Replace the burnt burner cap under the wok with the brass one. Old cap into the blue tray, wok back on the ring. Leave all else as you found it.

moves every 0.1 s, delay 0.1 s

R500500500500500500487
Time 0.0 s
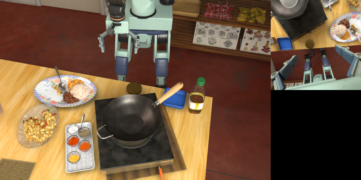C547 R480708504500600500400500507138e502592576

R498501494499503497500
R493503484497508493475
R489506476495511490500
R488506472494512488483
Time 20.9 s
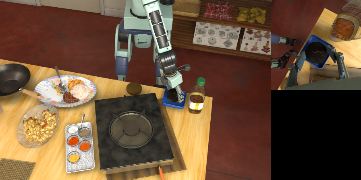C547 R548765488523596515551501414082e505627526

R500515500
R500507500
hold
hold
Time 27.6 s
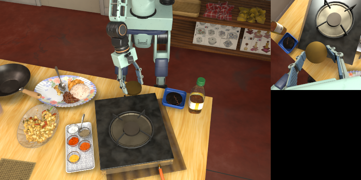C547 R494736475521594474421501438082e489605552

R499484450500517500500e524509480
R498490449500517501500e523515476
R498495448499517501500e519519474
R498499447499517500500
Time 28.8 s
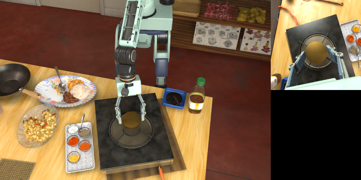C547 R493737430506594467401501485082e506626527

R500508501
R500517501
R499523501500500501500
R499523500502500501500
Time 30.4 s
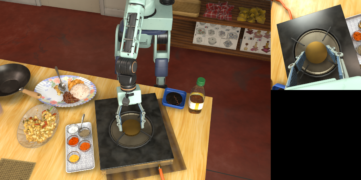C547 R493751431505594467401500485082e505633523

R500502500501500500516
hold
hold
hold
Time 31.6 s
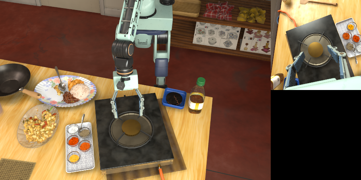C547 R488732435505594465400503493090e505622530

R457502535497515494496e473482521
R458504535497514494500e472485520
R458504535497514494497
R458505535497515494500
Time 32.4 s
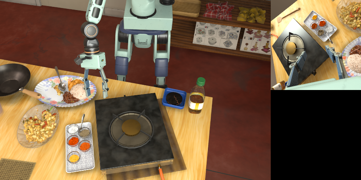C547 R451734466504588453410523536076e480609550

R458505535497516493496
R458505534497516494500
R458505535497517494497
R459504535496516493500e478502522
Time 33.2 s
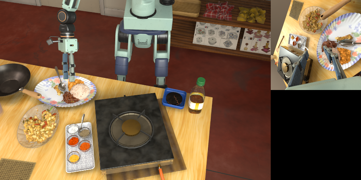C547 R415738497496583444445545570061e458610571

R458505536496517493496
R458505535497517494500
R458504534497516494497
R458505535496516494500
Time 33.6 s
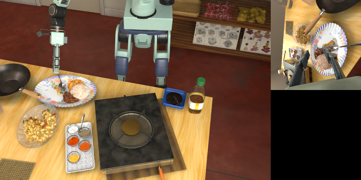C547 R396740512490580441469553579053e451614578

R457504536496516494496
R457504536497516494500
R458504535497516494497
R458505535497516494500
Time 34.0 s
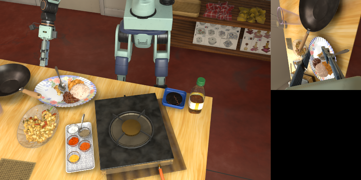C547 R377742528483578440494560580046e444619584

R457505536497515494496
R458504535497514495500
R458504535497514495497
R458505535497514495500
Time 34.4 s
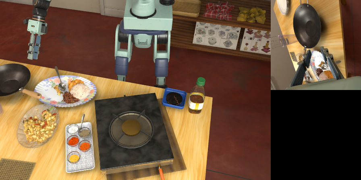C547 R359744544477577441517563576038e437626588

R459507532497513495500
R469513515498509497500
R481517499499505499500
R492512494
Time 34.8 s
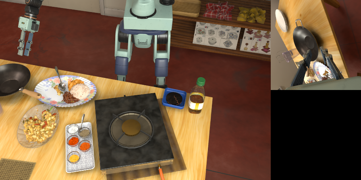C547 R344749554474577442533564569037e430637592

R498504498
hold
hold
R497511494
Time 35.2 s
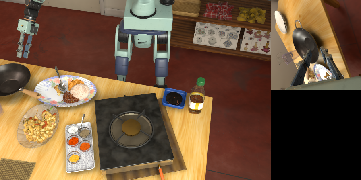C547 R343751553473577442534564569037e429640591

R495523488500500501500
R493532483
R492530482
R493525483
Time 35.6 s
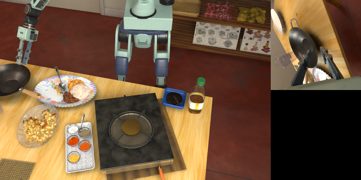C547 R340761547472577442533564569037e426647590

R494518487
R496509493
R499503498
hold
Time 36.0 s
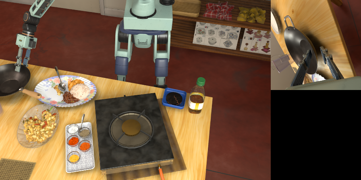C547 R338767543472577442533564569037e423656587

R500500501500500501463
hold
hold
hold
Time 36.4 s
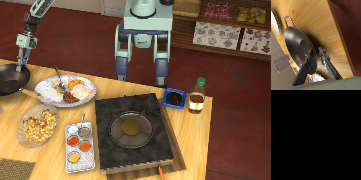C547 R338767543471576442532565569017e423656587

hold
hold
hold
R500501501501500500500
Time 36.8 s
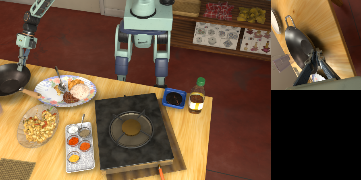C547 R338767543471576442533565569003e423655587

hold
hold
R500492501497500502500
R501482500494499503500
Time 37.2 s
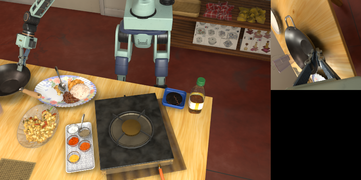C547 R338767543471576442533565569002e424655587

R505467499495498502500
R512454494495496501500
R524451495496494501500
R533455494497491501500
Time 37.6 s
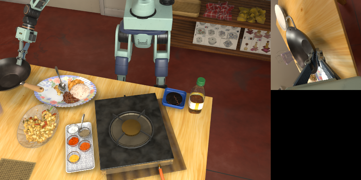C547 R342753542472574438529568568003e426646589

R537459493497490500500
R539460492497489500500
R539460492497489500500
R539461490496489500500
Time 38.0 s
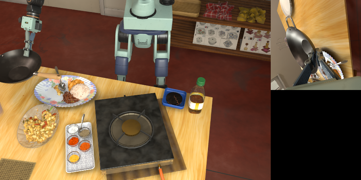C547 R358736540482574435518567572003e435628590

R540466486496489500500
R542471482497489499500
R544478476497489499500
R544485471497489499500
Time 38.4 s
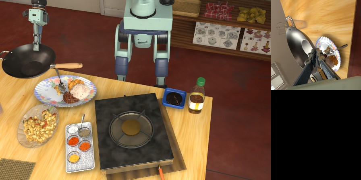C547 R375723533493574433506567574003e446616590

R543492468497489499500
R541495466497489499500
R540497466496489499500
R540497466496490499500
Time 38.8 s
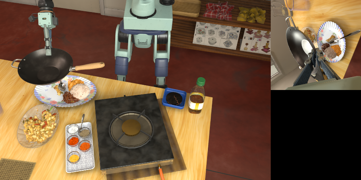C547 R394721519504574433494567574003e453610585

R541498466497490499500
R541498465497489499500
R540498466497489498500
R541498466497490498500
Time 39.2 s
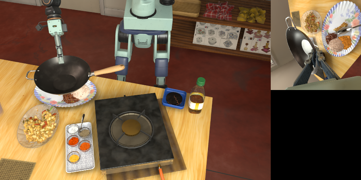C547 R412721503514574434482567572003e457608580

R541498466497490499500
R541497467497489498500
R540498467497489498500
R540498466497490498500
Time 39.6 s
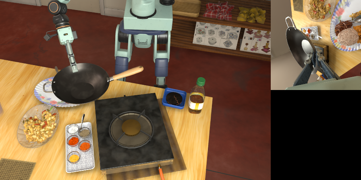C547 R429721488525574437471567568003e460608573

R540498466498490498500
R540497466497490498500
R541497466497490498500
R540498467497490498500
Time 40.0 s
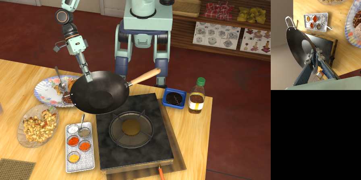C547 R447721473534574442461567563003e463609565

R540497466497490498500
R540498466498490498500
R539501467498490497500
R535505470497491497500
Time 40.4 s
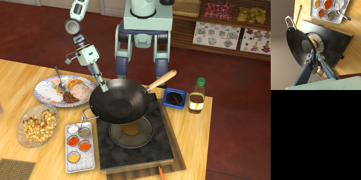C547 R465721458543574449451567556003e467613555

R522513481497495498500
R509518492
R501512500498500497500
hold
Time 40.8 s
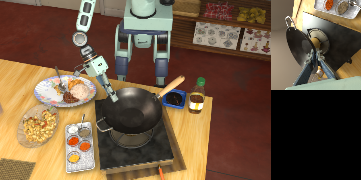C547 R473728450546574451448567553003e467619547

R500498501
R500498500498500497500
hold
R499497501497500497500
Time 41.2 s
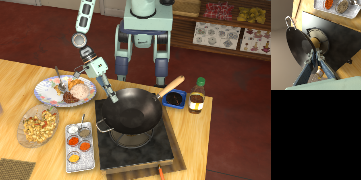C547 R473728450547573451449568552003e466620547

hold
R500498501498500497500
R500499500
R499508501499500497500
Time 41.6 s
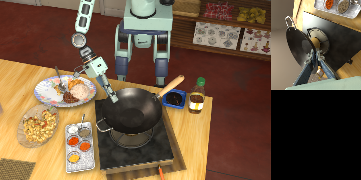C547 R473728450548572450449569551003e466621547

R498516501500500497500
R498519501
R499516500499500497500
R500513501
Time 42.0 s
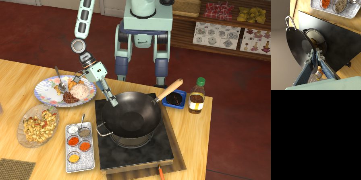C547 R473736450549573452450569553003e464625545

R500511501
R500505501
hold
hold
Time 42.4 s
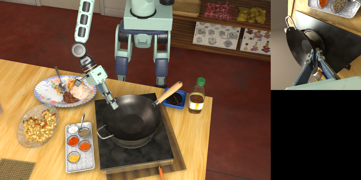C547 R473740450549572451450569552003e461628543

R500500501501500500530
hold
hold
hold
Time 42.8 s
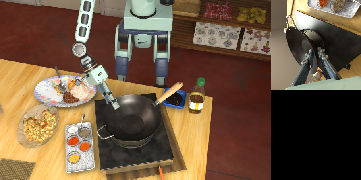C547 R473740450549573452450568553026e462628543

R500501500
hold
R499499501
R494490506
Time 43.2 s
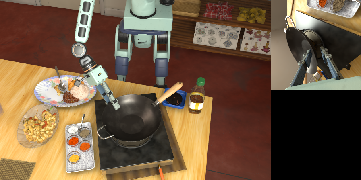C547 R473740451549573452450569553036e462628543

R489480511500500500504
R484470516
R482463518500500500523
R484457516
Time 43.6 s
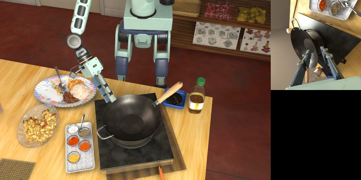C547 R467730456549573452450569553042e462623548

R489455511500500500524
R494463506
R496474504
R498487502500499500500
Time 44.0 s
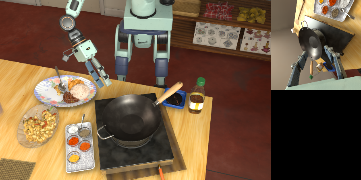C547 R463713460548573451450569553070e467613556

hold
hold
hold
R500500500
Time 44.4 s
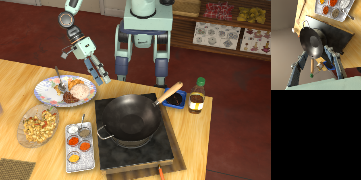C547 R463711461549573452450569553070e467612557

hold
hold
hold
hold
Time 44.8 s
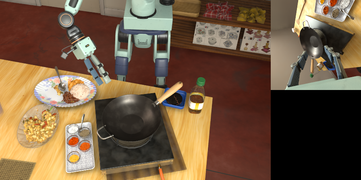C547 R463711461549573452450569553070e467612557

hold
hold
hold
hold
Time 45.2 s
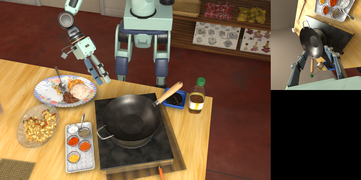C547 R463711461549573452450569553070e467612557

done
